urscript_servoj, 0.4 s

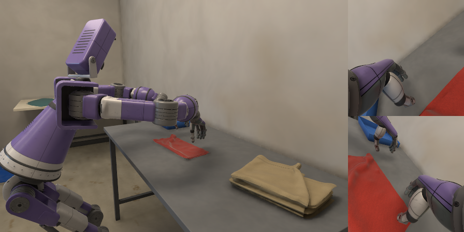R joints 115 37 -90 83 74 -51 19, 644 -107 875, -1 -1 -100, 86 52 -1, 54, tips 15 12 124, 21 81 125, 4 82 125, -12 82 121. L joints 118 37 -98 81 52 -47 55, 698 147 877, 15 -1 -99, -98 12 -15, 54, tips 15 -13 125, 21 -83 126, 4 -82 125, -13 -82 122. Torso joints 361. Base. Camera -15 -1122 1273, 45 87 -22, 89 -46 -1
servoj([2.0148, 0.6477, -1.5769, 1.4453, 1.2993, -0.8865, 0.3332]) # right
rq_move(110) # right
set_thumb([0.015, 0.012, 0.124]) # right
set_index([0.021, 0.081, 0.125]) # right
set_middle([0.004, 0.082, 0.125]) # right
set_ring([-0.012, 0.082, 0.121]) # right
servoj([2.0596, 0.6382, -1.7057, 1.4127, 0.9046, -0.8273, 0.9610]) # left
rq_move(111) # left
set_thumb([0.015, -0.013, 0.125]) # left
set_index([0.021, -0.083, 0.126]) # left
set_middle([0.004, -0.082, 0.125]) # left
set_ring([-0.013, -0.082, 0.122]) # left
set_torso([0.361])
set_base([0.000, 0.000, 0.0000])

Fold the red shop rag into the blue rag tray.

servoj([1.9920, 0.6853, -1.5437, 1.4878, 1.4539, -0.8616, 0.0280]) # right
set_thumb([0.015, 0.011, 0.124]) # right
set_middle([0.004, 0.081, 0.125]) # right
servoj([2.0937, 0.6415, -1.7410, 1.3809, 1.1842, -0.6938, 0.5551]) # left
rq_move(108) # left
set_thumb([0.015, -0.011, 0.125]) # left
set_index([0.021, -0.082, 0.126]) # left
